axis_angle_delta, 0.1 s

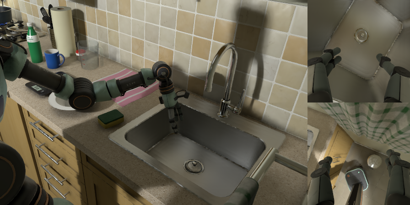R 434 -363 1174, 43 -4 -90, -31 -94 -11, 126, tips 0 -75 146, 12 74 147, -12 74 147. L 679 328 929, 31 -20 -93, -28 -95 12, 86, tips 0 52 145, 12 -51 147, -12 -51 146. Camera 487 -561 1593, 9 84 -53, 100 -8 3

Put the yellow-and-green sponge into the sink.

right position: 0.0 0.0 0.0; rotation: -0.54 -0.84 -0.10 0.1
left position: -3.7 2.5 2.6; rotation: -0.24 0.43 0.87 7.5; gripper: 8.7; thumb: 0.0 0.0 0.0; index: 0.0 -0.1 0.0; middle: 0.0 -0.1 0.0
